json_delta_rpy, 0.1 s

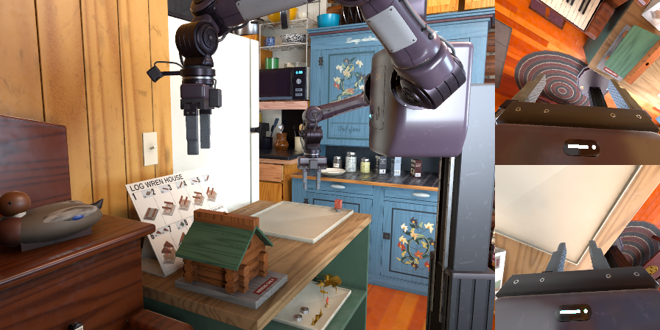R 268 -482 181, 0 0 -100, -100 -10 0, 40. L 553 306 422, 0 0 -100, 0 -100 0, 110. Base. Camera 384 1102 499, 9 -99 -14, -100 -9 -1

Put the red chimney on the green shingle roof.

{"right": {"position": {"x": -11.6, "y": -21.5, "z": -3.1}, "rotation": {"roll": -0.3, "pitch": 0.0, "yaw": -2.4}}}
